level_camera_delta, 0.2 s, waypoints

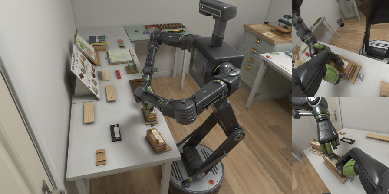R 32 847 1094, 43 70 -57, -79 -2 -62, 0, tips 16 41 124, 23 50 125, 5 46 121, -10 41 61, -21 40 55. L 27 845 995, 1 100 -2, -33 -2 -94, 27, tips 16 -26 125, 24 -68 125, 7 -68 125, -10 -40 66, -22 -39 60. Base. Camera 927, 0 60 80, 100 -1 0

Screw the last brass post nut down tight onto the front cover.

R503514503502500499500t501504498i499498499m500504504r500500500l500500500 L501501501500456501501t500500500m500500500r500500499l500500500 B500500500
